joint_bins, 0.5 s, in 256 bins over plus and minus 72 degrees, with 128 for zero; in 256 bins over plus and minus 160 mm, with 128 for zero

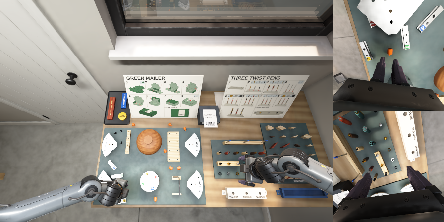R joints 8 77 -54 123 -55 -35 39, 220 -359 1029, 0 0 -100, -99 17 0, 94. L joints 7 55 -76 115 -35 -57 5, 135 221 928, 0 0 -100, 96 -28 0, 22. Torso joints 786. Base. Head 0 69. Camera 216 0 1813, 36 0 -93, 0 -100 0

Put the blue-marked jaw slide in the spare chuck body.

128 128 128 128 128 128 128 255 143 101 106 126 103 110 83 59 127 128 128 128 128 128
